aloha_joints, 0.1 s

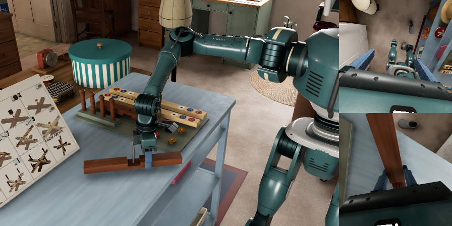R joints 102 70 -124 88 -85 67 60, 441 -459 894, -1 0 -100, 69 72 0, 39. L joints 152 41 -110 110 140 -98 64, 316 157 1264, 0 0 -100, 0 -100 0, 110. Torso joints 429. Base. Camera 1158 112 1604, -72 -49 -50, -57 82 2
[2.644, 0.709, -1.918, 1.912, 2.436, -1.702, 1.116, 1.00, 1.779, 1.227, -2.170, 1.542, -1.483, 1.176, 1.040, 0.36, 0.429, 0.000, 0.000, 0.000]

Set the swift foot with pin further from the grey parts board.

[2.645, 0.711, -1.918, 1.914, 2.435, -1.702, 1.116, 1.00, 1.774, 1.231, -2.172, 1.551, -1.492, 1.167, 1.044, 0.27, 0.429, 0.000, 0.000, -0.001]
